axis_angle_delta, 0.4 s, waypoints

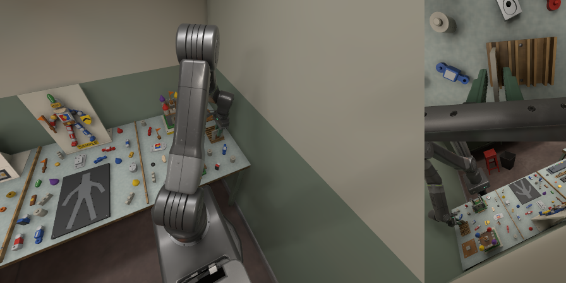R 459 -305 72, 0 17 -98, 100 0 0, 23. Base. Camera -98 -32 744, 58 -25 -77, -39 -92 0

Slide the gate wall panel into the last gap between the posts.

position: 0.0 0.0 -0.2; rotation: -0.22 -0.27 0.93 0.6; gripper: 0.0
base: 0.0 0.0 0.0
